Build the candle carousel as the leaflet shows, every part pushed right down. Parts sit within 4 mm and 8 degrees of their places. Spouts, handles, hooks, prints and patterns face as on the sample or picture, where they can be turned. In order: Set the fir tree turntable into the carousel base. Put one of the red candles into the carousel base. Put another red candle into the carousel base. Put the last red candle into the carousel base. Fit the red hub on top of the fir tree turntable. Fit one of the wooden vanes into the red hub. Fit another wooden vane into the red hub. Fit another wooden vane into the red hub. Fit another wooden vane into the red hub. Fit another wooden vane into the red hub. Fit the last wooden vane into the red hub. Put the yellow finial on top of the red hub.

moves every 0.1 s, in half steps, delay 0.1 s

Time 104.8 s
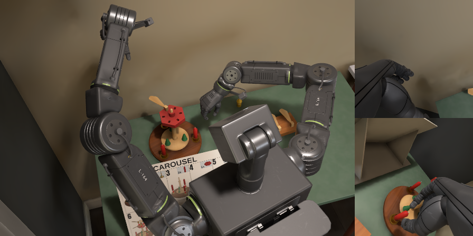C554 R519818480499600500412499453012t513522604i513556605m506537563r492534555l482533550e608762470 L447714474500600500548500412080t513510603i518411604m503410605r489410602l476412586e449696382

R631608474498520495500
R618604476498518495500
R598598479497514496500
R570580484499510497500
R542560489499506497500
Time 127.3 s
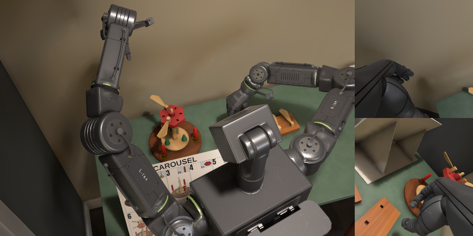C554 R544820482500600499409500458012t513522604i513557605m505537562r491534556l482533550e626757459 L447714474500600500548500412080t513510603i518411604m503410605r489410602l476412586e449696382

R595614486499514497500
R567612491499512497500
R538592493
R519566494501506498500
R507538495
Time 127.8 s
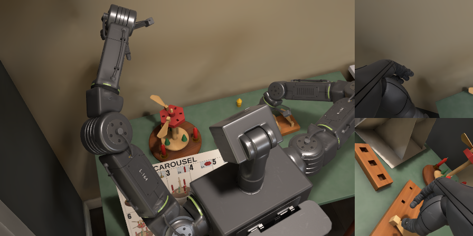C554 R557840480501600498406500465012t513522604i513557605m505537562r491534556l482533550e631762454 L447714474500600500548500412080t513510603i518411604m503410605r489410602l476412586e449696382

hold
hold
hold
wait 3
R496498498
hold
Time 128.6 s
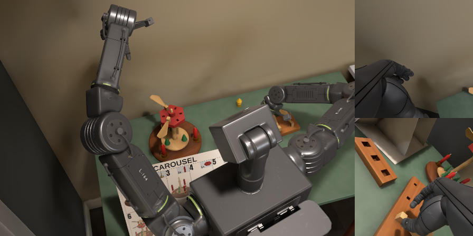C554 R557843480501600498406501466012t513522604i513557605m505537562r491534556l482533550e631762454 L447714474500600500548500412080t513510603i518411604m503410605r489410602l476412586e449696382

hold
hold
R498512499
R496524498501498498500e485500515
R496536498
R498538499
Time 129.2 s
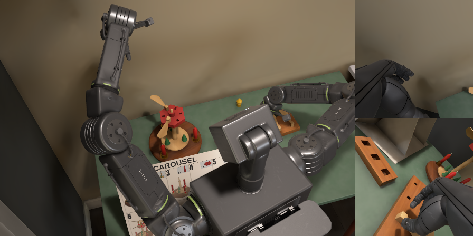C554 R557845480502600499406501466012t513522604i513557605m505537562r491534556l482533550e629763456 L447714474500600500548500412080t513510603i518411604m503410605r489410602l476412586e449696382

R501528498
R499516497
hold
Rt500503500i500498500
Rt500506500i500495500
